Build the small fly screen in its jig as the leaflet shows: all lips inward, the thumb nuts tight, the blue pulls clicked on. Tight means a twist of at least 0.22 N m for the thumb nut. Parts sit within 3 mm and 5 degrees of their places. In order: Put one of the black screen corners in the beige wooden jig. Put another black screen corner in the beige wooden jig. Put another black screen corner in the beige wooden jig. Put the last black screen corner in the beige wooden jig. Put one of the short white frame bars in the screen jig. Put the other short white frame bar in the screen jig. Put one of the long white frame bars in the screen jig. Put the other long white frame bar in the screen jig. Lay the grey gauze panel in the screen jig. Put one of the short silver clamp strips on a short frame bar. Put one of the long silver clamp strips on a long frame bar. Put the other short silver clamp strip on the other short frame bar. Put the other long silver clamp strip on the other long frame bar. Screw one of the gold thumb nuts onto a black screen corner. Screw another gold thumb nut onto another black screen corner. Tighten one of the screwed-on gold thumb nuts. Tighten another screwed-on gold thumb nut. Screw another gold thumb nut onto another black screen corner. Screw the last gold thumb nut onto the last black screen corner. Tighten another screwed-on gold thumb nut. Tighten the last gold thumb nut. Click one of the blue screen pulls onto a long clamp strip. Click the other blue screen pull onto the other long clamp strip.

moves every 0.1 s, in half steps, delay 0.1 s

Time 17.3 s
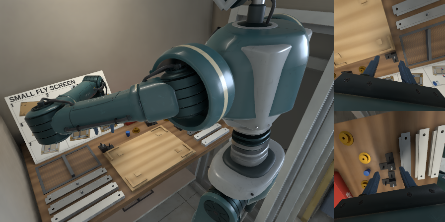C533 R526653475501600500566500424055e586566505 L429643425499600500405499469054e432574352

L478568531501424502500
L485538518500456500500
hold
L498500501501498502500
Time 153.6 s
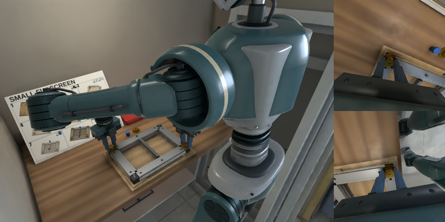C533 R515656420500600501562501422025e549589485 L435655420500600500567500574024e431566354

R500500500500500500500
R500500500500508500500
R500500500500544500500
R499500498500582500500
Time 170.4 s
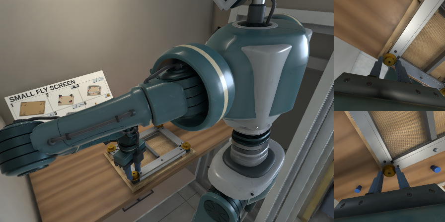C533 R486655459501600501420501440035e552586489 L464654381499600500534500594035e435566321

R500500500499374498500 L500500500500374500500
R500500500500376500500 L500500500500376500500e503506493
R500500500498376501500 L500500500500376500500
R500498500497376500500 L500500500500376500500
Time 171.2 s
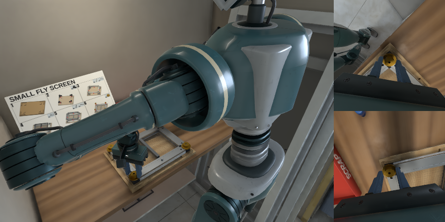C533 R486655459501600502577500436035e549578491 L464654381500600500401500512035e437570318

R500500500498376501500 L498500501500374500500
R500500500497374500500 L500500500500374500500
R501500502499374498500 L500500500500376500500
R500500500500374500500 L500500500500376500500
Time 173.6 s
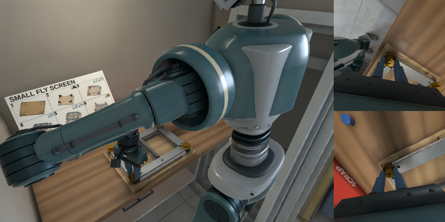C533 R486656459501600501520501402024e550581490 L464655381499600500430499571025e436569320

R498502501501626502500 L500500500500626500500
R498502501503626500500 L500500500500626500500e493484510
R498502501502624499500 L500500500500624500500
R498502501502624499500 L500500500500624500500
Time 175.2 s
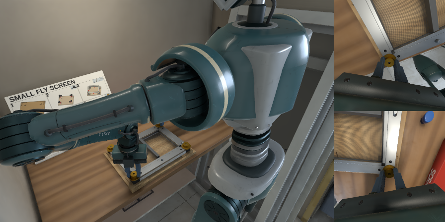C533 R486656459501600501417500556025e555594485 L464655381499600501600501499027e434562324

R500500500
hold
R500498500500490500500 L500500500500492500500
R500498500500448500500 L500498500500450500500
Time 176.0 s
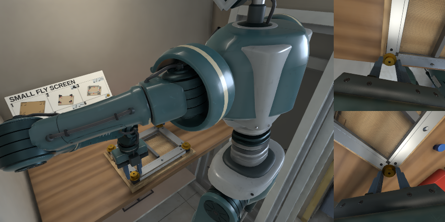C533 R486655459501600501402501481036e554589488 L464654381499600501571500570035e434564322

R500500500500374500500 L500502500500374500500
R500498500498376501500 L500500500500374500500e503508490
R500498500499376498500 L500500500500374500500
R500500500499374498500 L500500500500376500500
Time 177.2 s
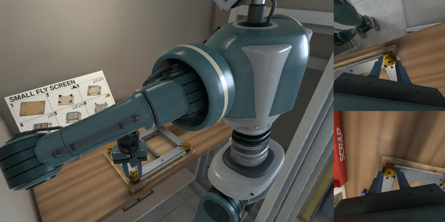C533 R486655459501600502597499475036e548576491 L464654381500600500405500468035e437571318

R500500500498376501500 L500500500500374500500
R500500500497374500500 L500500500500374500500e504506495
R501500502499374498500 L500500500500376500500
R500502500500374500500 L500502500500376500500
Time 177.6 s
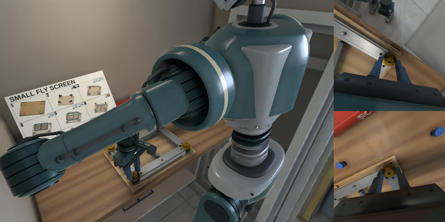C533 R486655459501600501580499561036e547573491 L464654381500600500467500406035e439572316

R500504500500384500482 L500506500500384500482
R499504498500426500500 L500504500500426500500
R500502500500470500500 L500502500500470500500
hold
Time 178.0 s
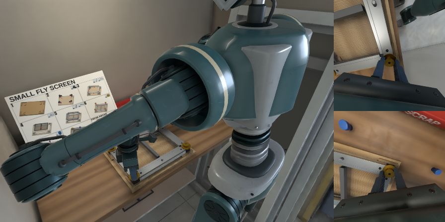C533 R486656459501600501535499594025e547572491 L464655381500600501522501402025e439574315

R500500500500508500500 L500500500500508500500
R500500500500550500500e500500500 L500500500500550500491e495492506
R500502500500596500490 L500500500500596500500
R500502500500620500500 L500500500500620500500
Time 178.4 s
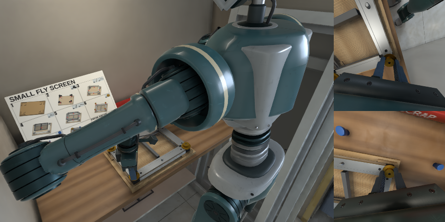C533 R486656459501600501564498577025e547572491 L464655381500600500488500401024e439573316

R500502500500624500500 L502500499500624500500
R500502500500626500500 L502500499500626500500e494490509
R500502500500626500500 L502500499500626500500
R500502500502626499500 L500500500500626500500
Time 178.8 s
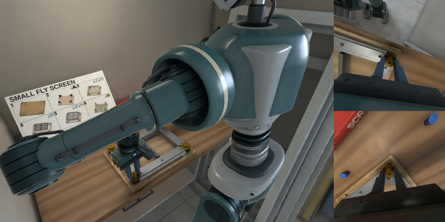C533 R486656459501600501600499498025e548575491 L464655381500600500415500447024e438571318

R500502500502626499500 L500500500500626500500
R500502500501626502500 L500500500500624500500
R499502498501626502500 L500500500500624500500e493486510
R497502500500626500500 L500500500500626500500
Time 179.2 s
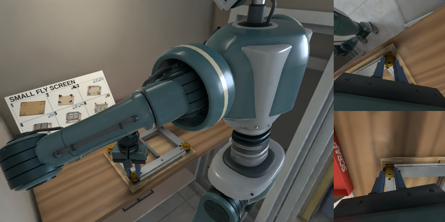C533 R486656459501600501560500420025e550579491 L464655381499600500406499533024e437569319

R497502500500624500500 L500500500500626500500
R498502501501624502500 L500500500500624500500
R498502501501626502500 L500500500500626500500
R498502501500626500500 L500500500500626500500e494486509
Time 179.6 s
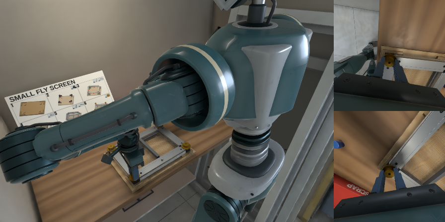C533 R486656459501600501475501403025e551583490 L464655381499600500467499595024e436568320

R498502501502626499500 L500500500500626500500
R498502501503624500500 L500500500500624500500
R498502501503626500500 L500500500500624500500
R498502501501626502500 L500500500500626500500e494486509
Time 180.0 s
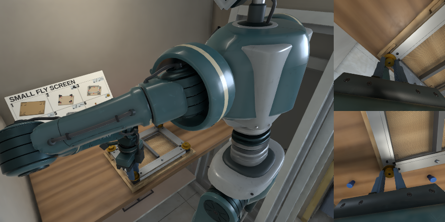C533 R486656459501600501409501459024e553588488 L464655381499600501554500584024e435565322

R498502501500624500500 L500500500500626500500
R498502501500624500500 L500500500500624500500
R500502500502618499500 L500500500500616500500e499496506
R500500500500576500500 L501500502500576500500
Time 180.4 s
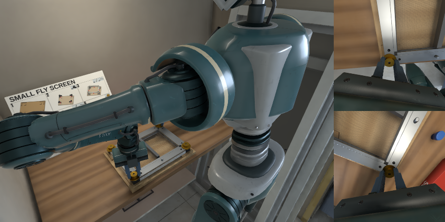C533 R486656459501600501410500544024e555594486 L464655381499600501599500513024e434563324

R500500500500530500500
L500500500500506500500
hold
hold
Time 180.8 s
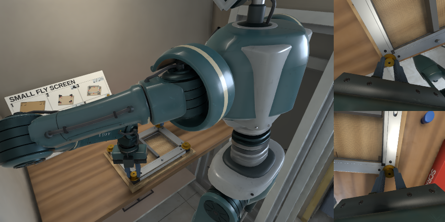C533 R486656459501600501417500556024e555595485 L464655381499600501600501499024e434563324

R500500500500500500515 L500500500500498500515
R500500500500500500511 L500500500500498500511
hold
hold
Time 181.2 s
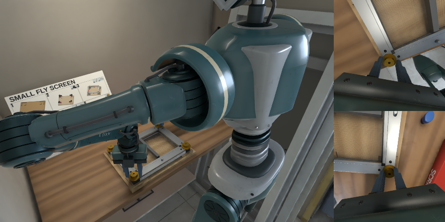C533 R486656459501600501417500556024e555595485 L464655381499600501600501500035e434563324

hold
hold
R500500500500492500500 L500500500500492500500
R500498500500450500500 L500498500500452500500
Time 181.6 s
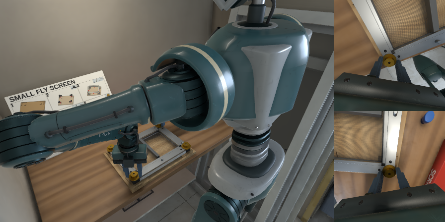C533 R486656459501600501416500554035e555595485 L464655381499600501600501502035e434563324

R500496500500404500500 L500496500500406500500
R500496500500380500500 L502496499500380500500
R500498500500376500500 L502498499500376500500
R500500500499376498500 L500500500500376500500
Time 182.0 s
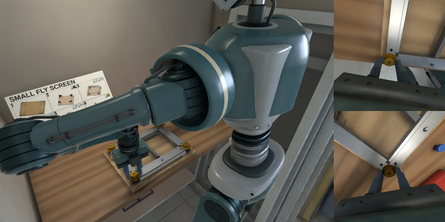C533 R486655459501600501402501480035e554590488 L464654381499600501571500570035e435566321

R501500502499374498500 L498500501500374500500e502506496
R498500501500374500500 L500500500500374500500
R500500500500376500500 L500500500500376500500
R500498500497376500500 L500500500500374500500
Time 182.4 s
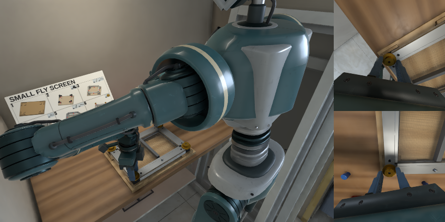C533 R486655459501600502454502411035e552585489 L464654381499600500490500599035e436568320

R500498500497374500500 L500500500502374499500
R500500500500374500500 L500500500502374499500
R500500500500376500500 L500500500500376500500e504506495
R500500500500376500500 L500500500500376500500
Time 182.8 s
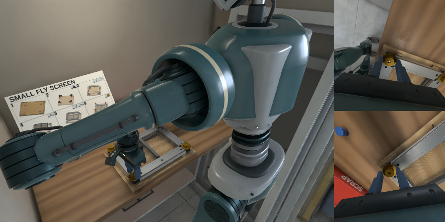C533 R486655459501600502541501409035e550580490 L464654381500600500415500553035e437570318

R500500500498376501500 L500500500500376500500
R502500499497374500500 L500500500500374500500
R500500500499374498500 L500500500500374500500e503506498
R500500500500374500500 L500500500500376500500
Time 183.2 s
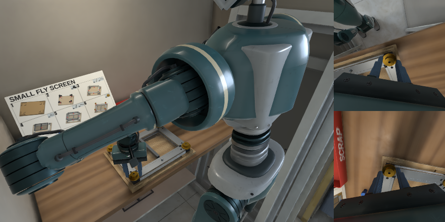C533 R486655459501600501597499475035e549576491 L464654381500600500405500467035e438572317

R498500501500374500500 L500500500500376500500
R500500500500376500500e491478501 L502500499500376500500
R500500500500376500500 L500500500500374500500
R500502500499374498500 L500504500500374500500
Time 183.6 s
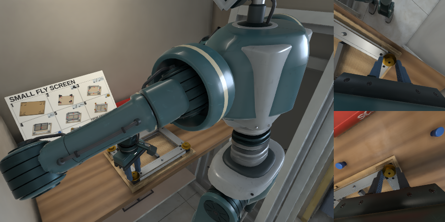C533 R486655459500600502580499560035e547572491 L464654381500600501466501406035e439573315

R500504500499382498482 L500506500500384500482e502506499
R500504500500426500500 L500504500500426500500
R500502500500470500500 L498500501500470500500
hold
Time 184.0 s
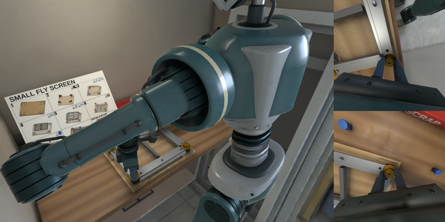C533 R486656459501600501535498594025e546571491 L464655381499600501522501402024e440574315

R500500500500508500500 L500500500500508500500
R500500500500552500500 L500500500500550500492
R500500500500596500490 L500500500500596500500
R500500500500620500500 L502502499500620500500
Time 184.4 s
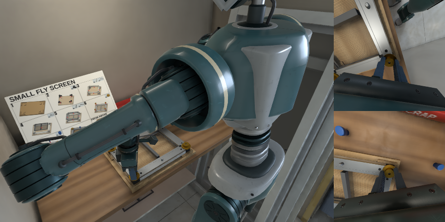C533 R486656459501600501572498569025e547572491 L464655381500600501477501403023e439574315

R500500500500624500500 L502502499500624500500
R500500500500626500500 L502502499500626500500e494490509
R500500500501626502500 L502502499498626501500
R500500500501626502500 L502500499498626501500
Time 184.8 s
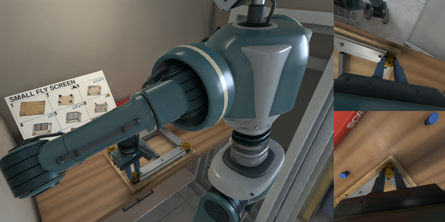C533 R486656459501600501600499497025e548575491 L464655381500600500415500447023e438572317

R500500500500626500500 L500502500500624500500
R500500500500624500500 L500502500500624500500e494490509
R500500500502624499500 L500500500500626500500
R500500500502626499500 L500500500500626500500
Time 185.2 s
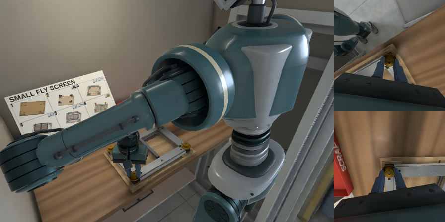C533 R486656459501600501560500420025e550579490 L464655381500600500406500534023e437570318

R500500500500626500500 L500502500500624500500
R500502500501626502500 L500500500500626500500
R500500500502624499500 L500500500500626500500e492486510
R498500501502624499500 L500502500500626500500
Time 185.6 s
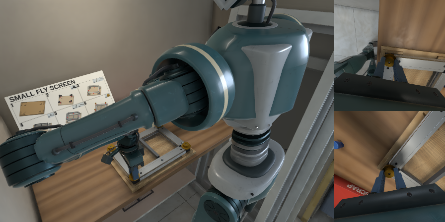C533 R486656459501600501475501403025e552584490 L464655381499600500468500595023e436569320

R498502501500626500500 L500500500500624500500
R500502500500626500500 L500500500500624500500
R500500500502626499500 L500502500500626500500
R500500500502624499500 L500502500500626500500e494486512
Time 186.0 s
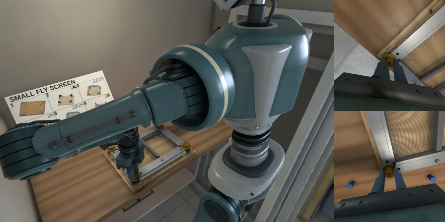C533 R486656459501600501409501459025e553589488 L464655381499600500554500584023e435567321

R500500500502624499500 L500500500500626500500
R500502500500626500500 L500500500500624500500
R500500500500618500500 L500500500500616500500
R500500500500576500500 L500500500500576500500
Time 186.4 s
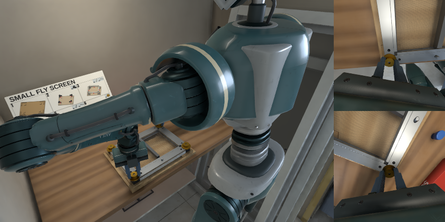C533 R486656459501600501414500551025e555594486 L464655381499600501600501505023e434564323

L500500500500530500500
hold
hold
R498500501500500500514 L500500500500500500515
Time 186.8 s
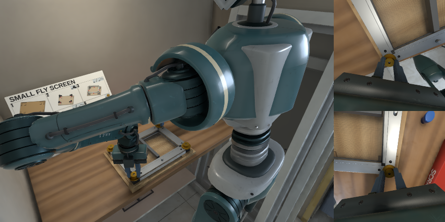C533 R486656459501600501417500555025e556595485 L464655381499600501600501499023e434564324

R500500500500500500510 L500500500500500500512
hold
hold
R500500500499492498500 L500500500500492500500
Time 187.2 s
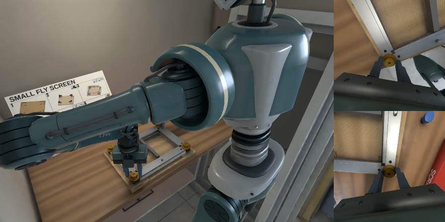C533 R486656459500600501417500555035e556595485 L464655381499600501600501499035e434564324

R500498500499450498500 L500498500500450500500e500500500
R500496500500406500500 L500496500500404500500
R500496500500380500500e490466517 L500496500500380500500
R500498500500376500500 L502498499500376500500
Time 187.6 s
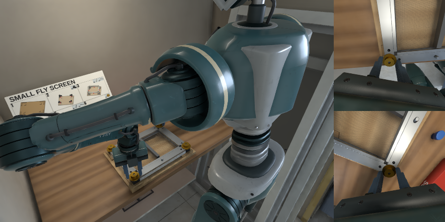C533 R486656459501600501400501503035e554591487 L464655381499600500585501553035e434565322

R498498501500374500500 L500500500500374500500
R500500500500374500500 L500500500500374500500
R500500500499376498500 L500500500500374500500e503506493
R500500500497376500500 L500500500500376500500
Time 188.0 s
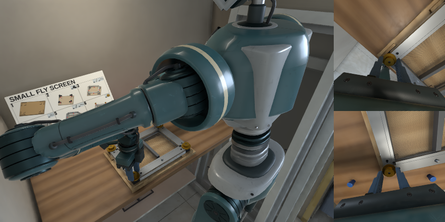C533 R486655459501600502436502424035e552585489 L464655381499600500512500599035e436567321

R500500500497374500500 L498500501501376502500
R500500500498374501500 L500500500500374500500
R500500500500374500500 L500500500502374499500
R500500500500376500500 L500500500500376500500e503504493
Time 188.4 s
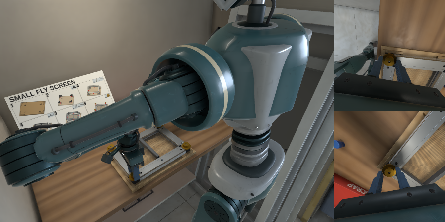C533 R486655459501600501520501402035e550581490 L464654381500600500429500571035e437570319

R500500500500376500500 L500500500500376500500
R500500500498376501500 L500500500500376500500
R500500500499374498500 L500500500500374500500
R500498500500374500500 L500500500500374500500
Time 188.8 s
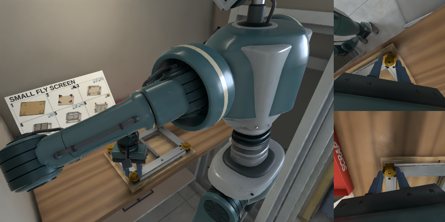C533 R486655459501600501589500455035e549577491 L464654381500600500401500489035e438571317

R500500500500376500500 L500500500500376500500e502502496
R501500502499376498500 L500500500498376501500
R500500500499376498500 L500500500498376501500
R500500500498374501500 L500502500500376500500
